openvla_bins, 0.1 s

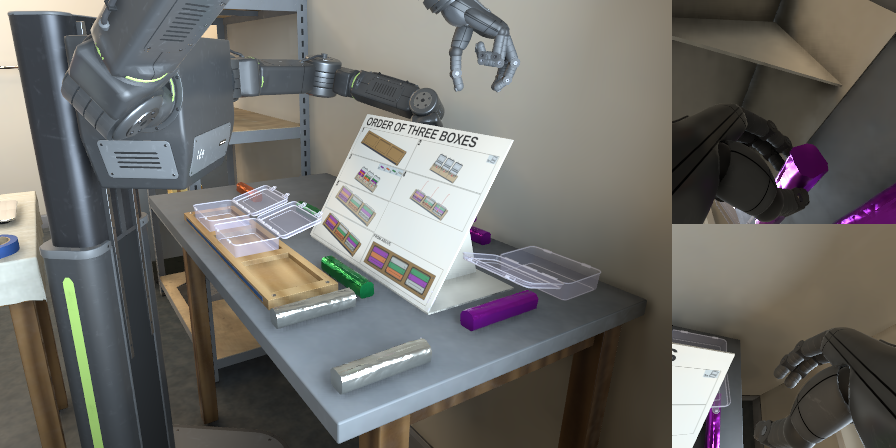R 202 -200 716, 0 95 32, 100 3 -9, 40, tips 12 13 105, 20 65 105, 5 65 105, -8 34 56, -18 33 50. L 216 -65 1113, 50 86 3, 75 -45 48, 24, tips 12 -20 105, 20 -56 105, 5 -57 105, -8 -34 48, -18 -34 44. Base. Camera 391, -1 -95 -32

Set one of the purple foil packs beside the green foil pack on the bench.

128 128 128 128 128 128 124 128 128 128 128 128 128 128 128 128 128 128 128 128 128 128 128 128 128 128 128 128 28 128 128 128 128 128 128 128 128 128 128 128 128 128 128 128 129 126 130
